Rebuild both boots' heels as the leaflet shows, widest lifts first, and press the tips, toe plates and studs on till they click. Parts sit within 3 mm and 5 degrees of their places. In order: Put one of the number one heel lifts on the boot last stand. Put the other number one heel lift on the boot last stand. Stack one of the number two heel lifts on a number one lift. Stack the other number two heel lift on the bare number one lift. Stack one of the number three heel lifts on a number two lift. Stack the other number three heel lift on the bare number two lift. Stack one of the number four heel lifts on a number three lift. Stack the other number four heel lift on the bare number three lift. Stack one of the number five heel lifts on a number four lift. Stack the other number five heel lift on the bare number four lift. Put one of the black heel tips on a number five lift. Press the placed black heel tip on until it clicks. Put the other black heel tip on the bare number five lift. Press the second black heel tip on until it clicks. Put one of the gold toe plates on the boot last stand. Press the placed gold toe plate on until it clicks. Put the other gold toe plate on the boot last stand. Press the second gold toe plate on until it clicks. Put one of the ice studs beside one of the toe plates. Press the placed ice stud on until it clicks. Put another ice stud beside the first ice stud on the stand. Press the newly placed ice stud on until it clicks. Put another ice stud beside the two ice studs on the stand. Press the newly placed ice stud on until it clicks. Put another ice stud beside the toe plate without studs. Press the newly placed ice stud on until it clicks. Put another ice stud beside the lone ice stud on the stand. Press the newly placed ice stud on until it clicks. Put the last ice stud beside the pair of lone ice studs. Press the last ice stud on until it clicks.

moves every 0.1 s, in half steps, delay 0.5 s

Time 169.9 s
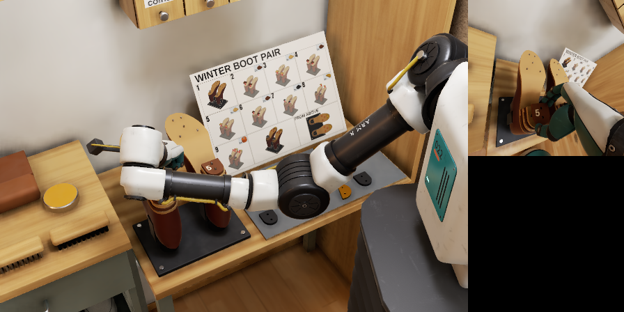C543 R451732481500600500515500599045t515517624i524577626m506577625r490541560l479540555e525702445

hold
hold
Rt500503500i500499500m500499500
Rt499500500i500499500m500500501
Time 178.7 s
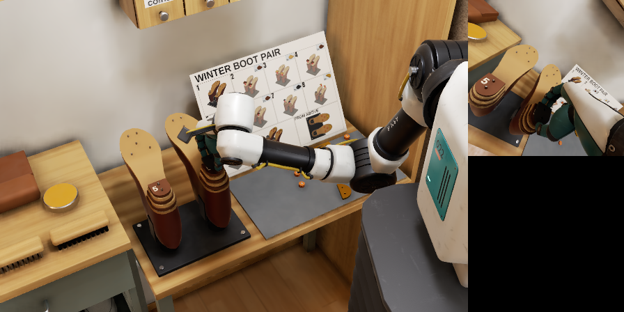C543 R479730497500600500454500589041t515518624i523574625m506574625r490541561l479540555e563717473

R504496498
hold
hold
hold
R498500499502502501500
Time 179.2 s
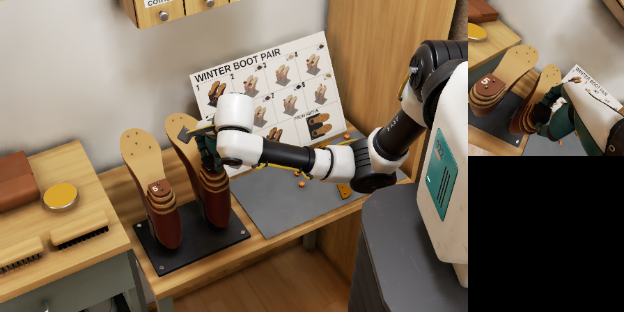C543 R479730497500600500454500589041t514519624i524574625m506575625r490541561l479540555e563717473

R498504499502506501500
R500506497
R500506497t501504500m500497500
R500506497
R501508498
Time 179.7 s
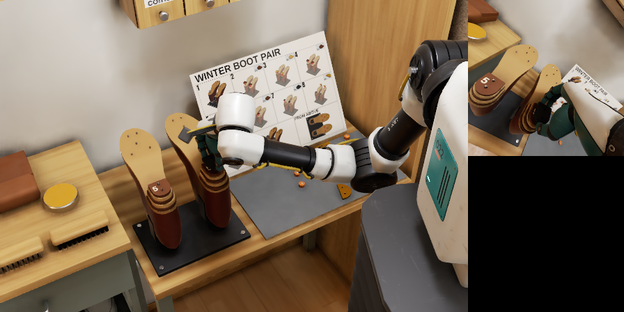C543 R480730497500600500454500589041t514519624i524574625m506575625r490541561l479540555e564717473

hold
hold
hold
Rt501502500i500499500m500499500
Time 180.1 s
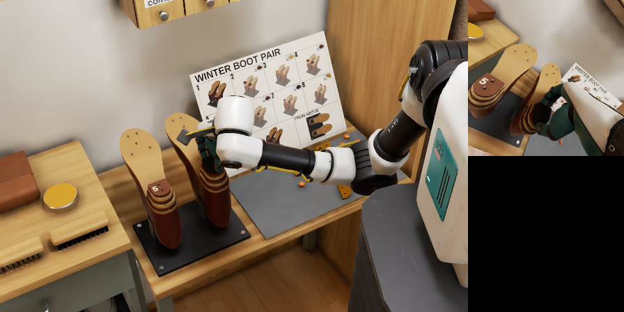C543 R479732497500600500457500590041t514519625i524574625m506575625r490541561l479540555e563717472

Rt499500500i500499500m500499500
Rt500498500i500502500m500502500
Rt500497500i500503500m500503500
hold
Rr500500501l500500501
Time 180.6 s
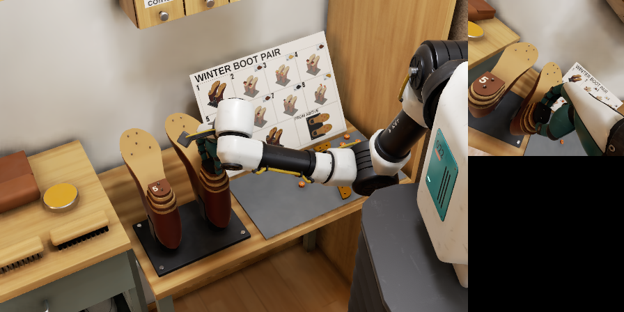C543 R480733497500600500457500590042t515518625i525574626m506575626r490541561l479540555e564718471

R500492497t500500499r500500502l500500502
R500482497t500501500i499500500r500499503l500499503
R500478497r500499503
R501484498t500501500l500499502
R501492498r500500502
Rl500500501
